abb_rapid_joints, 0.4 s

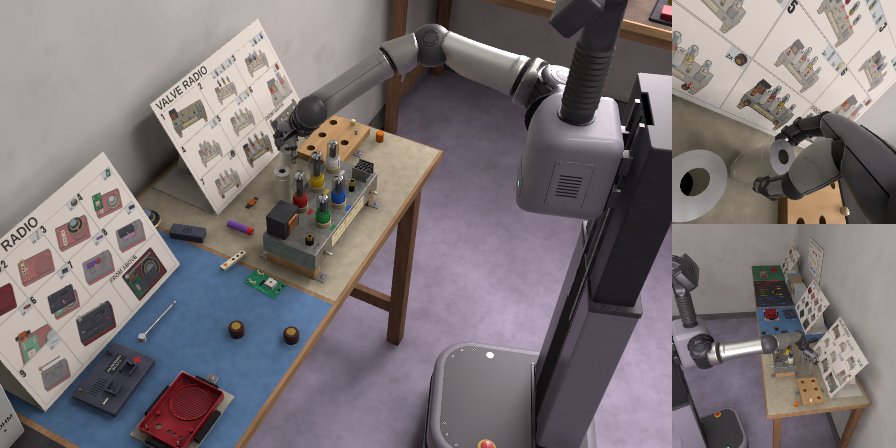R joints 101 23 50 65 -105 -64 100, 648 -189 79, 0 0 -100, 66 -75 -1, 45, tips 13 8 105, 20 66 105, 5 65 105, -8 34 55. Torso joints 768. Base. Camera 311 1227 1289, 11 -70 -71, -99 -16 1
MoveAbsJ [101.3,22.8,50.2,65.4,-104.5,-64.1,100.1], vmax, fine, tool0;
g_MoveTo 44.6;
Set_thumb [13.1,8.4,104.9];
Set_index [20.2,66.4,105.5];
Set_middle [4.8,64.9,105.3];
Set_ring [-8.4,34.1,55.2];
Set_torso [768.0];
Set_base [0.0,0.0,0.0];

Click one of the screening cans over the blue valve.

MoveAbsJ [100.9,22.7,49.9,65.3,-104.7,-63.7,100.5], vmax, fine, tool0;
g_MoveTo 31.2;
Set_thumb [13.1,14.2,104.9];
Set_index [20.2,57.1,105.5];
Set_middle [5.5,56.9,105.4];
Set_ring [-8.4,34.1,55.3];
